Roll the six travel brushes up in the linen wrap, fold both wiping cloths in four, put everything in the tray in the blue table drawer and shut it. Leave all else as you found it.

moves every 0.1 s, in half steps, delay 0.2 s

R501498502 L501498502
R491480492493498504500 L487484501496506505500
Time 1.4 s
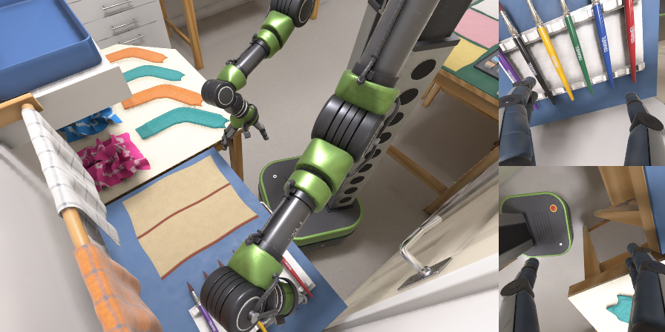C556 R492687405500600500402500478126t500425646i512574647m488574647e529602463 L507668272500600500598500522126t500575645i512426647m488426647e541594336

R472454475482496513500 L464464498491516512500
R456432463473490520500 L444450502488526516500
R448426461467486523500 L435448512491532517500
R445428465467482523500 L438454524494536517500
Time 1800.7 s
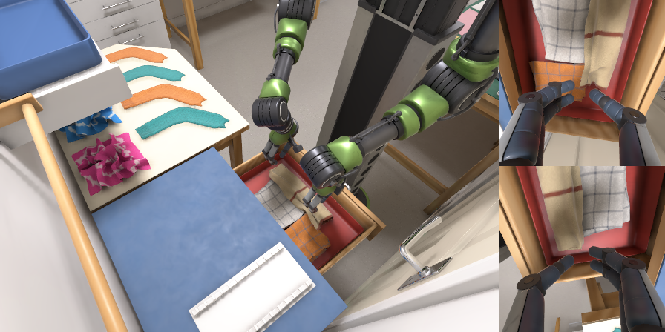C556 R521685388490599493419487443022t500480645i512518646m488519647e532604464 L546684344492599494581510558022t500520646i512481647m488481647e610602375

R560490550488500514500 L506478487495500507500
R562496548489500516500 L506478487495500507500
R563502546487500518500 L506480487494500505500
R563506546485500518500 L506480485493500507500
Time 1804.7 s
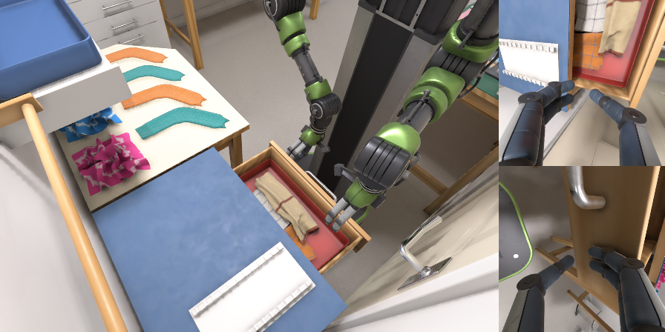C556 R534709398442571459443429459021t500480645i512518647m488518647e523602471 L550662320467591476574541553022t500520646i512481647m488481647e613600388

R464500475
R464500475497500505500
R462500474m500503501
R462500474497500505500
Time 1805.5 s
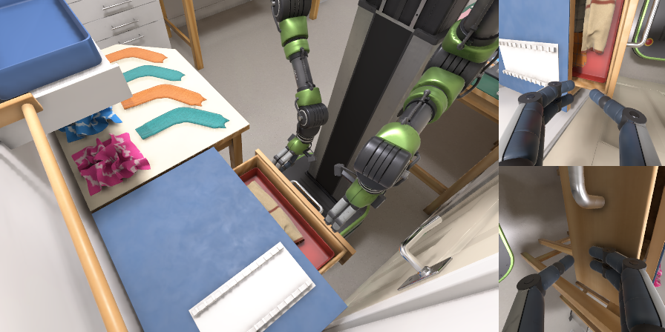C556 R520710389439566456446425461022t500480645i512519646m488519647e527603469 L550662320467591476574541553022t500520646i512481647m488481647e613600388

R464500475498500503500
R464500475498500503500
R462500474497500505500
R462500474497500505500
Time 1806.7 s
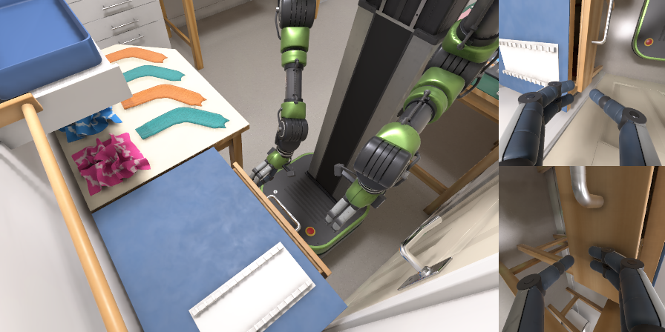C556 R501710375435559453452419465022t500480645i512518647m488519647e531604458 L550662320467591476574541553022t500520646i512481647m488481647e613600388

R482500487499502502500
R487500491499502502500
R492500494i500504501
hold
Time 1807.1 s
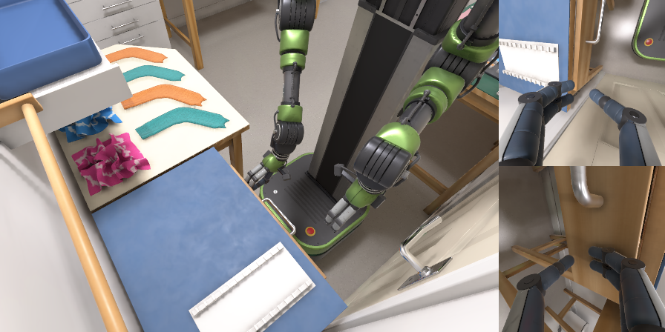C556 R497710372433558453453418466022t500480645i512518647m488519646e531604455 L550662320467591476574541553022t500520646i512481647m488481647e613600388

hold
Rm500501501
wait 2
R497500498
R492500494
R489500492i500504501
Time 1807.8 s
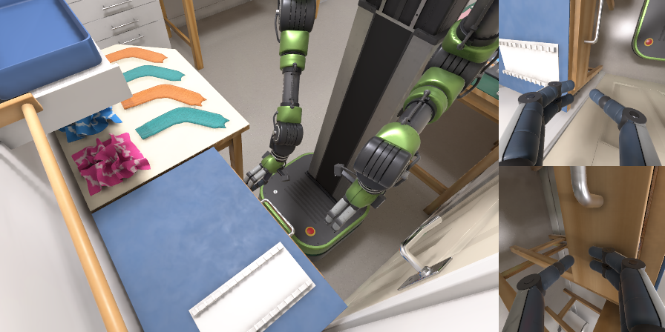C556 R496710372433557453453418467022t500480645i512518647m488519647e531604454 L550662320467591476574541553022t500520646i512481647m488481647e613600388

R489500492
R490500493
R490500493
R492498494
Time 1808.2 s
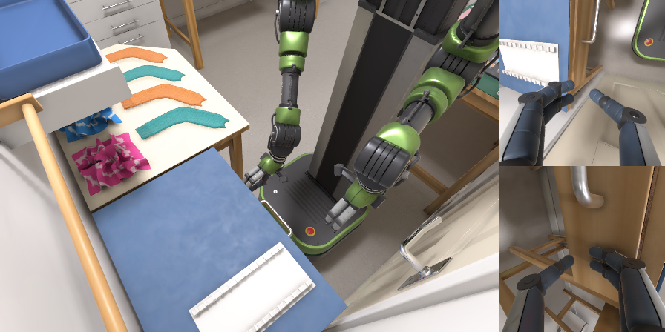C556 R494710370433557453453418467022t500480645i512519647m488519647e530604452 L550662320467591476574541553022t500520646i512481647m488481647e613600388

R492498494
hold
hold
hold
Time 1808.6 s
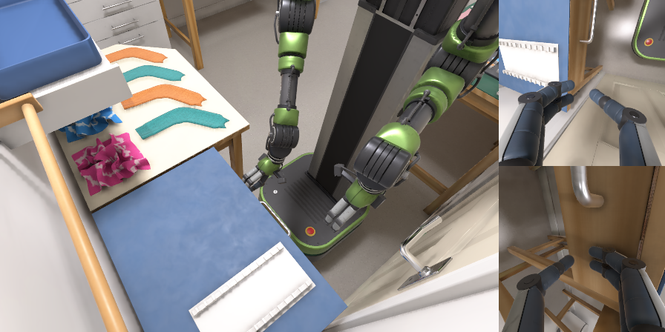C556 R493710369433557453453418467022t500480645i512519647m488518647e530604451 L550662320467591476574541553022t500520646i512481647m488481647e613600388

hold
R498500499
R495500497
hold
Rm500502500
hold
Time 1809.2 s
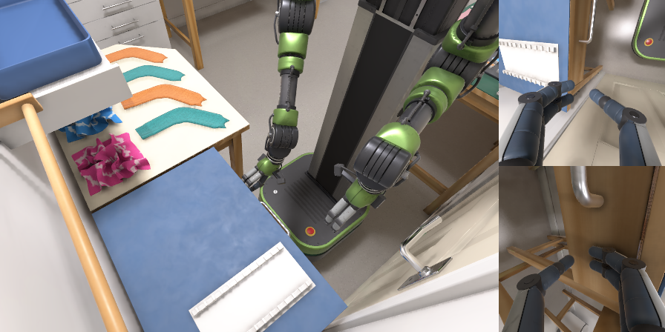C556 R493710369433557453453418467021t500480645i512518646m488518647e530604451 L550662320467591476574541553022t500520646i512481647m488481647e613600388

hold
R495500497
R493500495
Ri500505502m500503501
hold
Ri500506502
Ri500507503m500504502
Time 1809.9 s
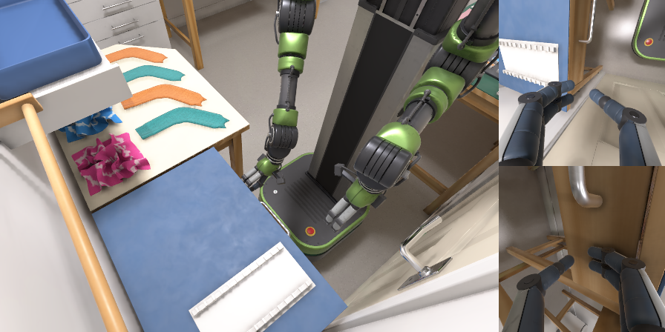C556 R492710369433557452454418467020t500480645i512517646m488517646e530604451 L550662320467591476574541553022t500520646i512481647m488481647e613600388

Rm500505502
R498500499
R511498508i500508503
R529496521501500498500m500506502
R543494533502500497500m500503501 L500498500
R548494536i500498499m500498499 L502498501
R533496526i500495498
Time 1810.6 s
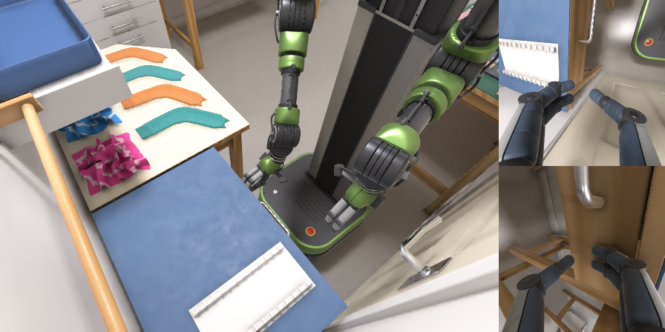C556 R495710371433558453453418467026t500480645i512523649m488522648e530604453 L550662319467591476574541553022t500520646i512481647m488481647e613600388

Rm500497499
R505498503i500497499
hold
hold
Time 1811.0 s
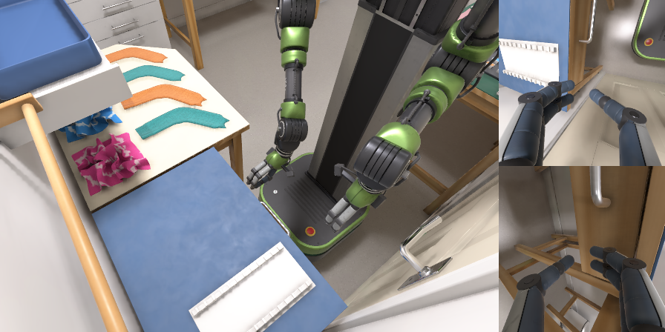C556 R500709375434558453452419466023t500480645i512520647m488519647e531604458 L550662320467591476574541553022t500520646i512481647m488481647e613600388

R505494506501500498500t500496500i500504500m500504500 Lt500504500i500496500m500496500
R510488514502500497500t500488500i500512500m500512500 Lt500512500i500488500m500488500
R517478524505500493500t500480500i500520500m500520500 Lt500520500i500480500m500480500
R525472534506500492500t500475500i500525500m500526500 Lt500525500i500475500m500475500
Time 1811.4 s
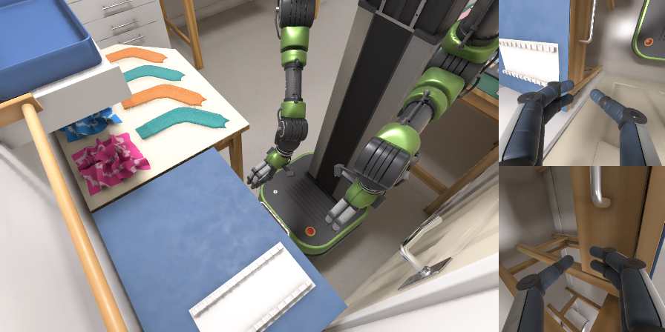C556 R501708375434559454452419466026t500478646i512521647m488521647e531604459 L550662319467591476574541553026t500522646i512479647m488479647e613600388

R530464538506500492500t500473500i500528500m500528500 Lt500527500i500472500m500472500
R532462542507500490500t500474500i500528500m500527500 Lt500527500i500473500m500473500
R530458541507500490500t500473499i500528499m500528499 Lt500528499i500472499m500472499
R527456541508500489500t500484500m500519499 Lt500518500i500483500m500483500
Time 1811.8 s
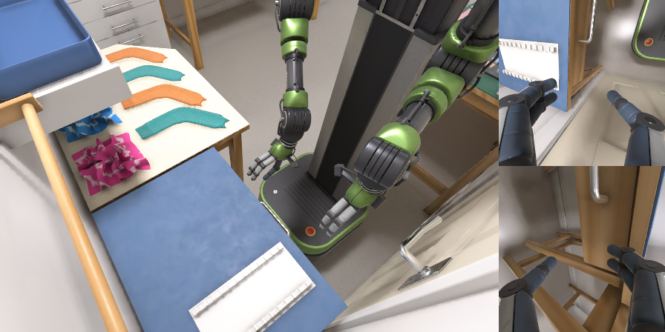C556 R505703381437564456448423463084t500449646i512550648m488550648e531603468 L550662320467591476574541553084t500551646i512451648m488451647e613600388

R522450538508500489500t500490500i500511499m500511499 Lt500511499i500488499m500488499
R515448538509500487500t500495500
R510444534510500485500m500501500
R506442533510500485500
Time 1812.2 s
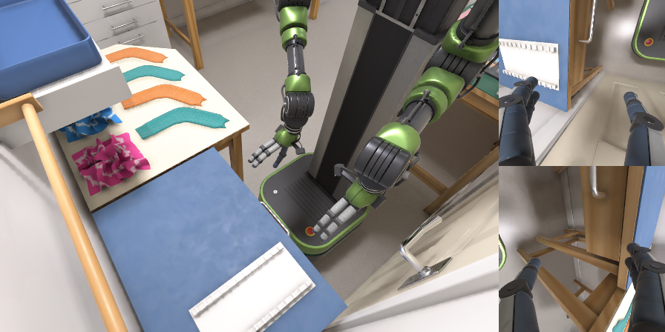C556 R511694389443572460442430458126t500427646i512574647m488574647e530601480 L550662320467591476574541553126t500574646i512426647m488426647e613600388

R504440529510500485500
R504440529510500485500
R502442528509500487500
R502446526509500487500
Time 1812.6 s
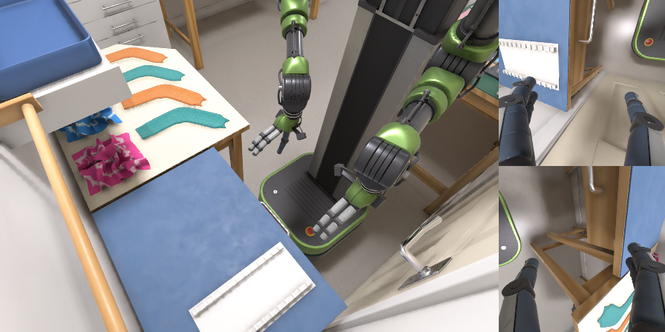C556 R511685394450579464436438454126t500425646i512574647m488574647e532599486 L550662320467591476574541553126t500575646i512426647m488426647e613600388

R499458522507500490500
R500470514505500493500
R501484508
hold
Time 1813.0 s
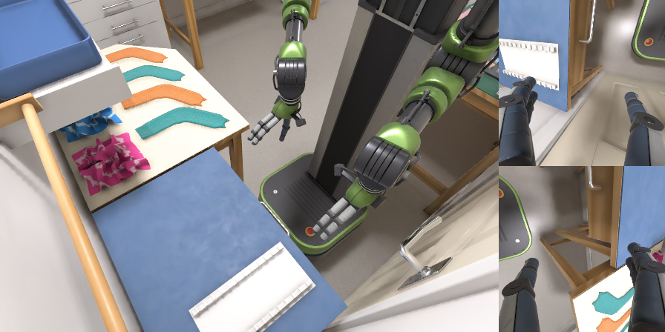C556 R512675399456584468431446451126t500425646i512574647m488574647e536597491 L550662320467591476574541553126t500575646i512426647m488426647e613600388

hold
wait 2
R500500500501500498500
hold
hold
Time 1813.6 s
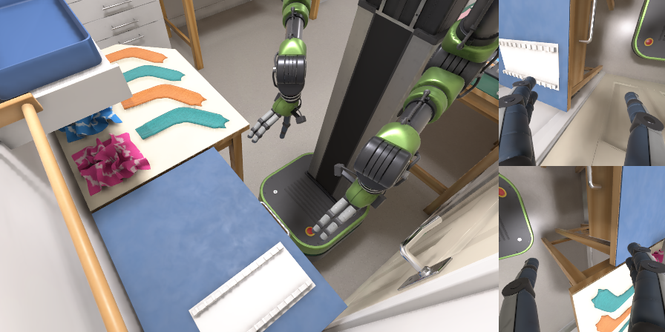C556 R512674400457584469431446451126t500425646i512574647m488574647e536597491 L550662320467591476574541553126t500575646i512426647m488426647e613600388

hold
hold
hold
hold
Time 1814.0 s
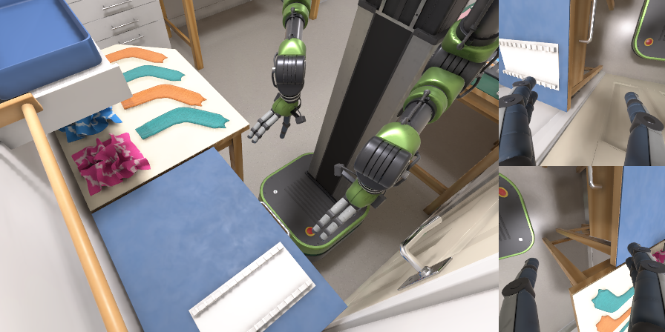C556 R512674400457585469431447451126t500425646i512574647m488574647e536597491 L550662320467591476574541553126t500575646i512426647m488426647e613600388

hold
hold
hold
hold
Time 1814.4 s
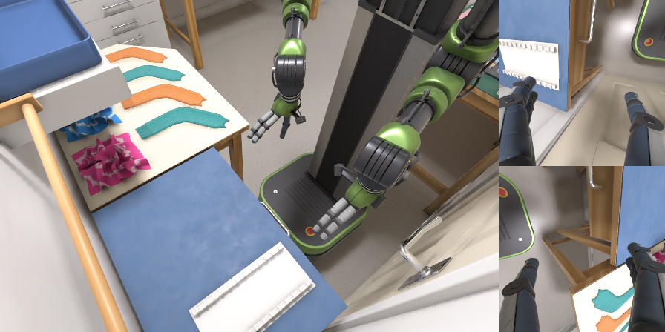C556 R512674400457585469431447451126t500425646i512574647m488574647e536597491 L550662320467591476574541553126t500575646i512426647m488426647e613600388

hold
hold
hold
hold
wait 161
done
